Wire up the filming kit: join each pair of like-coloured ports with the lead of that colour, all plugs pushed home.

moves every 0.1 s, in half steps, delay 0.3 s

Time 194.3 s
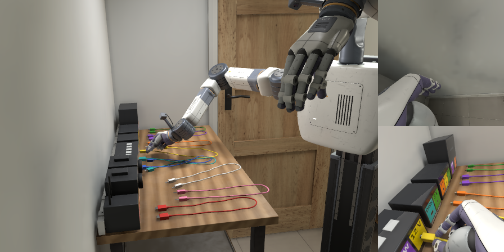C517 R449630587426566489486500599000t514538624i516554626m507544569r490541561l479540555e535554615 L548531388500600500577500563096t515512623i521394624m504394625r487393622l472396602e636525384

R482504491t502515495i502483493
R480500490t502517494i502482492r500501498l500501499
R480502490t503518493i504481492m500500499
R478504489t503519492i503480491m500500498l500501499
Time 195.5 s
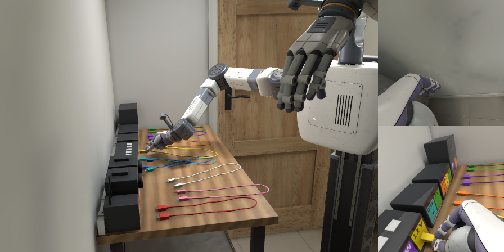C517 R449630586426566489486500599000t515538624i516552626m507545563r490543557l478541552e534554615 L548531388500600500577500564096t515512623i521394624m504394625r487393622l472396602e636525384

Rt501502499i501498499m500499504r500500502l501499502
R499502497t500490500i499511500m500500505r500500502l501498503
Rt500482500i499520500m499500506r500497504l501499506
R501500498t500482500i499521499m499500505r500498504
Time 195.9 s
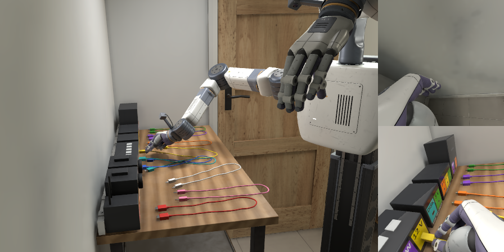C517 R449630586426566489485500599000t515538624i516554626m507544567r490542559l478540553e534554615 L548531388500600500577500563096t515512623i521394624m504394625r487393622l472396602e636525384

R504500500m500500502r500499504
R511498502t500496500i499505500m500500501r500500502l500500501
R517490503r500500502
R523480505i500499500e520494517
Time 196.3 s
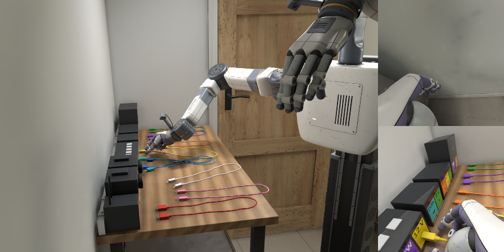C517 R449630586426566489485500599022t515521624i516573625m506543574r490540563l479539559e534554615 L547531387500600500577500564096t515512623i521394624m504394625r487393622l472396602e636525384

R531466500500498500500e532492524
R534456490502494497500e537488527
R532458463502486492500e526494518
R524470433506478487500e507498504
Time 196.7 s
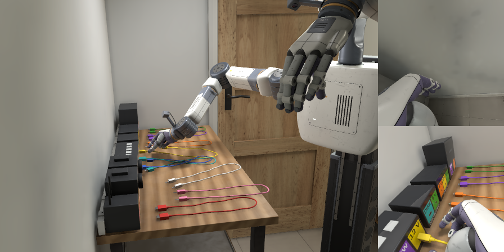C517 R453627586426566489485500599025t515519624i515575625m506543574r490540566l479539560e537553617 L547531388500600500577500563096t515512623i521394624m504394625r487393622l472396602e636525384

R517486417508472484500
R510498415506470483500
R507508418506468483500
R509518419506470483500
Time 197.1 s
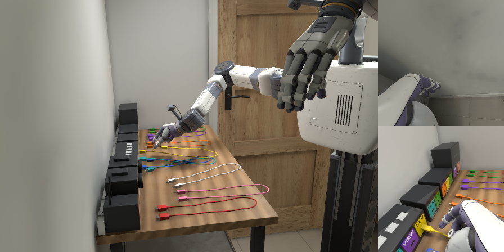C517 R459619577432571483474499597025t515519625i515575625m506543574r490540566l479539560e542551620 L548531388500600500577500563096t515512623i521394624m504394625r487393622l472396602e636525384

R509528431505476484500
R506536443503482488500
R503534460501488494500
R502526473
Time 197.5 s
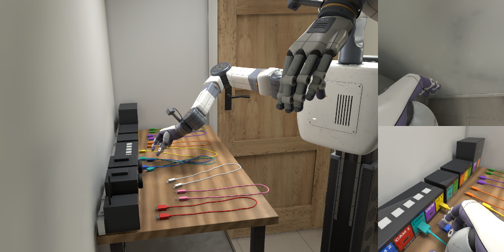C517 R462622560446580473454499589025t515519625i515575625m506543574r490540566l479539560e537553617 L548531388500600500577500563096t515512623i521394624m504394625r487393622l472396602e636525384

R503514488500498500500
hold
hold
hold
